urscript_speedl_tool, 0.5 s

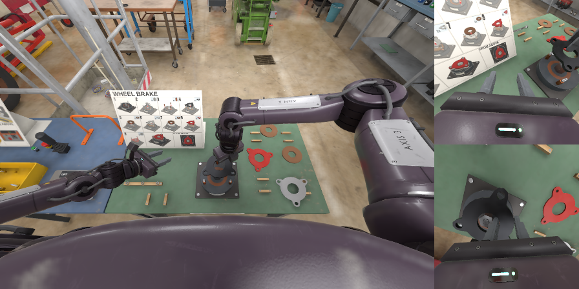R 45 589 293, 1 100 2, 87 -2 50, 33. L -227 571 305, 50 59 64, 79 0 -62, 46. Base. Head 0 57. Camera 708, 0 84 54, 100 0 0

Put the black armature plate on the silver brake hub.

speedl(in_tool([-0.040, -0.038, 0.023, 0.02, -0.03, -0.01]), a=5) # right
rq_move(202) # right
speedl(in_tool([0.000, 0.000, 0.000, 0.00, 0.00, 0.00]), a=5) # left
rq_move(148) # left
set_base([0.000, 0.000, 0.000])
set_head([0.00, 0.00])
